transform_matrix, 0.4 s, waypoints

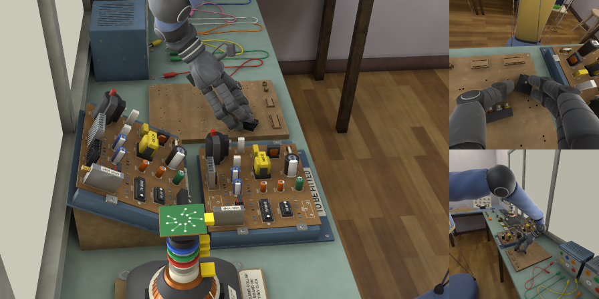R 736 -139 800, -66 14 -74, 2 99 16, 30, tips 0 -31 176, 15 17 178, -15 25 178. Base. Camera 623 946 1591, 11 -76 -64, -99 -16 3
matrix: -0.752 0.023 -0.659 0.736 -0.090 0.986 0.137 -0.139 0.653 0.162 -0.740 0.800; gripper: 0.030; thumb: 0.000 -0.031 0.176; index: 0.015 0.017 0.178; middle: -0.015 0.025 0.178
base: 0.000 0.000 0.000

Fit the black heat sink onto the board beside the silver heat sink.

matrix: -0.752 0.023 -0.659 0.735 -0.088 0.987 0.135 -0.138 0.653 0.159 -0.740 0.799; gripper: 0.027; thumb: 0.000 -0.032 0.177; index: 0.015 0.009 0.178; middle: -0.015 0.024 0.178
